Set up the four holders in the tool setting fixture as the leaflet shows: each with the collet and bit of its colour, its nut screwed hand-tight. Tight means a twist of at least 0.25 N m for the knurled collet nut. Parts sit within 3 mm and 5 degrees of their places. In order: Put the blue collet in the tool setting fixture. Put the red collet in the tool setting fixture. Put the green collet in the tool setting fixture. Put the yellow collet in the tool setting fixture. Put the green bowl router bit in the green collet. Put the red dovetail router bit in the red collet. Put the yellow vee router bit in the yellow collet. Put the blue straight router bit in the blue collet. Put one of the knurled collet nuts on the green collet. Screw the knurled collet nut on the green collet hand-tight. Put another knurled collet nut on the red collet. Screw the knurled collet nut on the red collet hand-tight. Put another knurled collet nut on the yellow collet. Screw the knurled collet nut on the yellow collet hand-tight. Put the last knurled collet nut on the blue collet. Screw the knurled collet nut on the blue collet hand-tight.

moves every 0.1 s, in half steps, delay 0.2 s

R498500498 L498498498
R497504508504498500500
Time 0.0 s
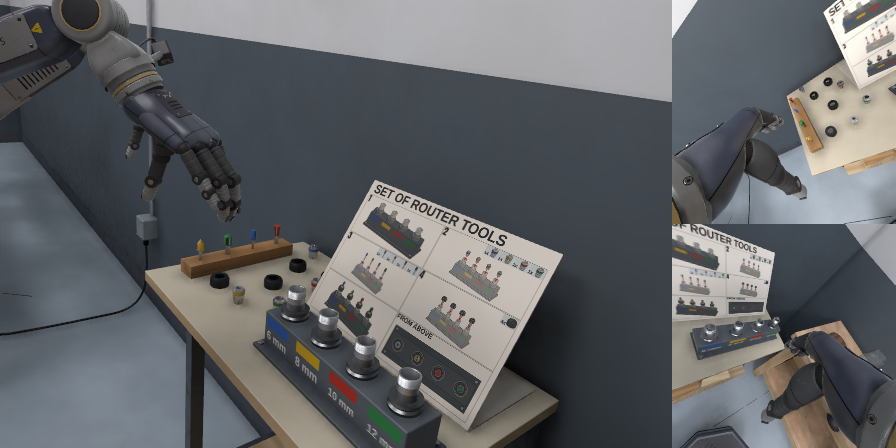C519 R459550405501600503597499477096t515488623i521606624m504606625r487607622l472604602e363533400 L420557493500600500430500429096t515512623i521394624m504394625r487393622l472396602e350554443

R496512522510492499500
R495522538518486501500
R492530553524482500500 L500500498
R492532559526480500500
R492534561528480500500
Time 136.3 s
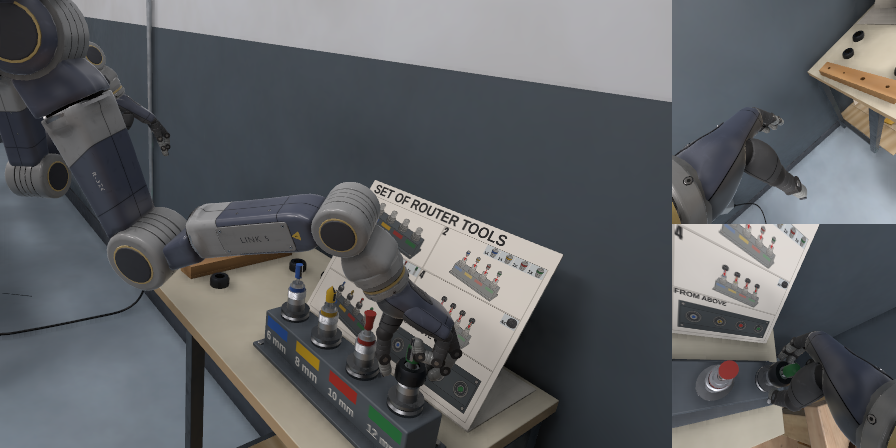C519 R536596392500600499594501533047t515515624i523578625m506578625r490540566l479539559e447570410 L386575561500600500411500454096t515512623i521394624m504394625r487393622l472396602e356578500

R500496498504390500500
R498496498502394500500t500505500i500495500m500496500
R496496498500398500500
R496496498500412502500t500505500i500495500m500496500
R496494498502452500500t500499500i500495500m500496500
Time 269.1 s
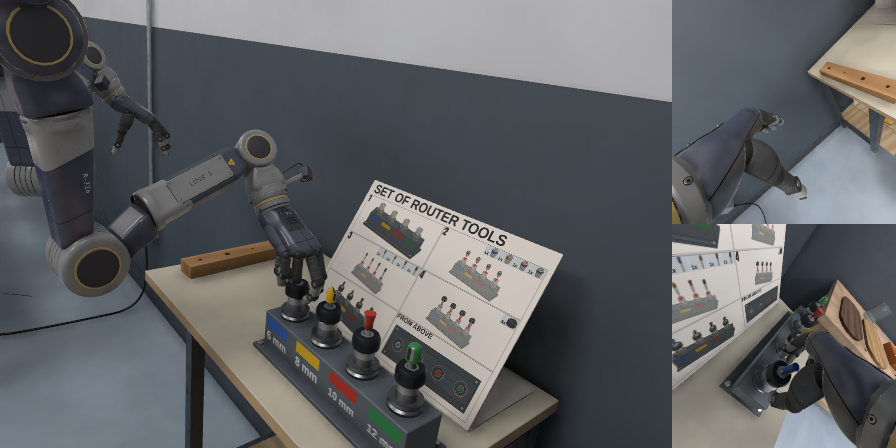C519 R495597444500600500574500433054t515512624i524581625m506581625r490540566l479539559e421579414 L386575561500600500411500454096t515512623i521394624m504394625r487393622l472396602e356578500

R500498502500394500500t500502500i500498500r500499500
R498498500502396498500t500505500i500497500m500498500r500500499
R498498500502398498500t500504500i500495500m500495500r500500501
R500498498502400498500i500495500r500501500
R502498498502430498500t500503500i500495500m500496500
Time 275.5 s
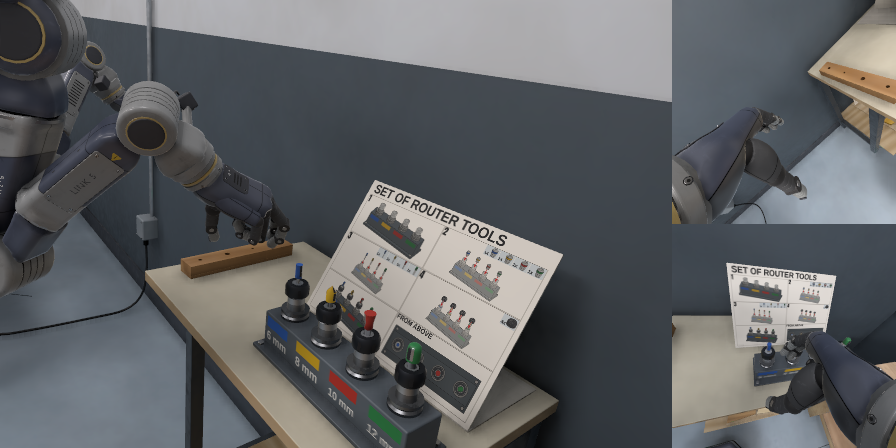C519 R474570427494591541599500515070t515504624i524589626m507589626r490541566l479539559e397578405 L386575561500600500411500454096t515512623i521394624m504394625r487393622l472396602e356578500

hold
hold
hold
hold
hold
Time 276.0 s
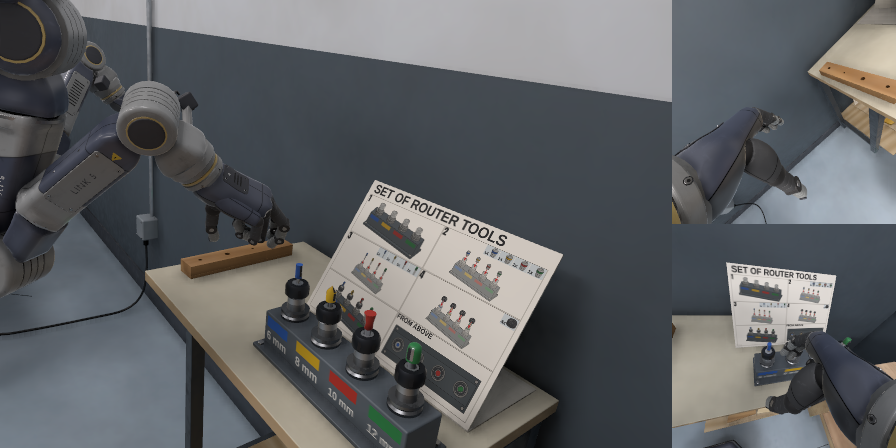C519 R474570427494591541599500515070t515504624i524589626m507589626r490541566l479539559e397578405 L386575561500600500411500454096t515512623i521394624m504394625r487393622l472396602e356578500

hold
hold
hold
hold
hold
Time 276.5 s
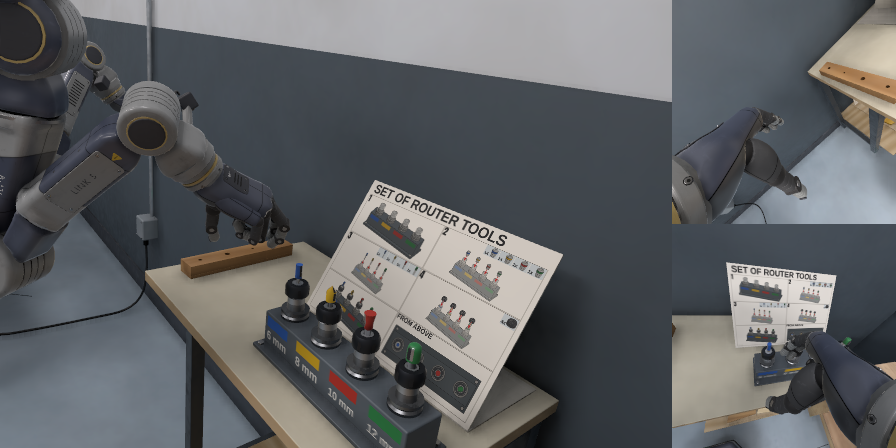C519 R474570427494591541599500515070t515504624i524589626m507589626r490541566l479539559e397578405 L386575561500600500411500454096t515512623i521394624m504394625r487393622l472396602e356578500

done
